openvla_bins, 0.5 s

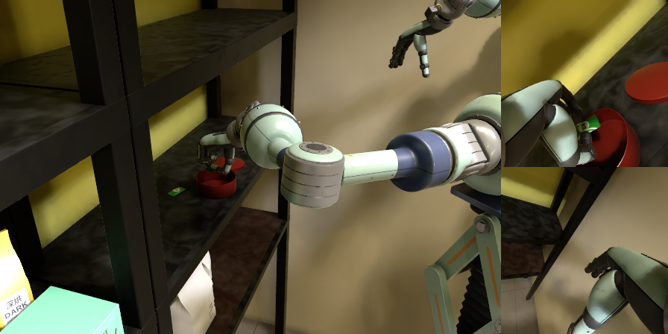R 426 -266 1188, 1 90 44, -46 -39 80, 96, tips 15 -12 123, 21 106 124, 4 106 125, -13 107 122. L -100 10 1140, -22 86 47, 83 42 -38, 8, tips 18 -30 107, 18 -62 108, 6 -45 64, -10 -42 58. Camera 568, -1 -90 -44

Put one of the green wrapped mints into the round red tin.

128 128 128 128 128 128 255 128 128 128 128 128 128 128 128 128 128 128 128 133 126 134 127 132 132 0 128 128 128 128 128 128 128 128 128 128 128 128
